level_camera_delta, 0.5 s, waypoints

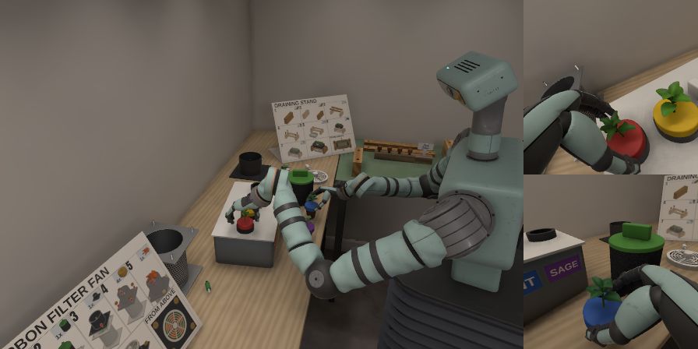R 184 766 1201, -70 68 -23, -31 1 95, 46, tips 13 10 105, 18 68 105, 3 69 105. L -58 673 977, 1 95 30, 100 -1 0, 63, tips 13 -1 105, 20 -77 105, 5 -77 106. Base. Camera 829, 0 47 88, 100 1 0

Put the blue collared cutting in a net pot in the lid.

R416366483500488500485t501510499i499493499m500496499 L488471366541467507501t500500500i500500500m500501500 B500500500
